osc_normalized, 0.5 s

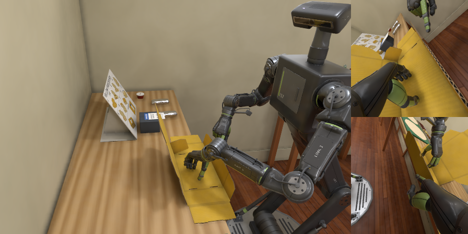R 287 -174 816, -2 -4 -100, 63 77 -4, 0, tips 31 81 90, 26 144 96, 5 40 64, -10 37 59, -21 38 54. L 472 30 819, 22 2 -98, -17 99 -2, 56, tips 15 -11 125, 21 -82 126, 4 -83 125, -12 -84 122, -28 -86 109. Base. Camera 714 904 1565, -14 -87 -47, -99 15 2

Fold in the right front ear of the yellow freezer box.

[0.092, -0.640, -0.012, -0.244, 0.195, 0.170, 1.00, 0.000, 0.000, 0.000, 0.000, 0.000, 0.000, 0.000, 0.000, 0.000, 0.000, 0.000, 0.000, 0.000, 0.000, 0.000, 0.001, -0.003, 0.000, 0.000, 0.000, 0.000, -0.17, 0.000, 0.000, 0.000, 0.000, -0.012, 0.002, 0.000, 0.000, 0.000, 0.000, 0.000, 0.000, 0.000, 0.000, 0.000, 0.000, 0.000, 0.000]
